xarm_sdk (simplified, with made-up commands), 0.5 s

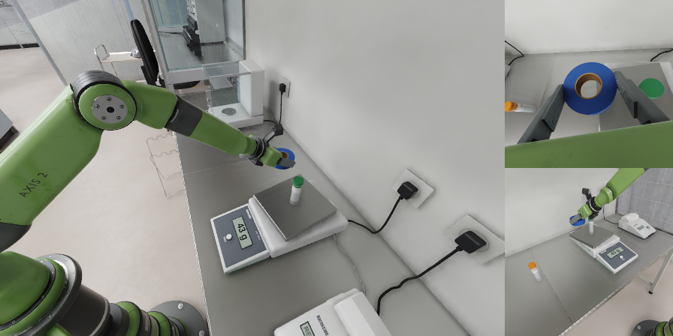R 598 -320 223, 69 -37 -62, -47 -88 0, 82. Camera 76 -446 669, 66 30 -69, 41 -91 0
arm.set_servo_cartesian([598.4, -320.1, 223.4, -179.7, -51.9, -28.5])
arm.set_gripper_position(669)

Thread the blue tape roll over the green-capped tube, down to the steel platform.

arm.set_servo_cartesian([537.6, -396.8, 248.7, -179.9, -52.2, -36.3])
arm.set_gripper_position(603)
